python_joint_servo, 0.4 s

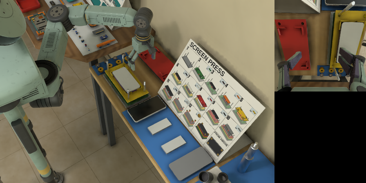R joints -63 100 80 107 77 96 43, 689 64 91, -1 0 -100, -100 -2 1, 107. Torso joints 530. Camera 154 -799 1099, 32 55 -77, 86 -51 -1
arm.servo_j([-1.097, 1.745, 1.404, 1.875, 1.345, 1.678, 0.749])
arm.gripper.move(0.107)
torso.move(0.530)

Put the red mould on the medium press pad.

arm.servo_j([-0.930, 1.720, 1.488, 1.552, 1.424, 1.655, 0.908])
arm.gripper.move(0.120)
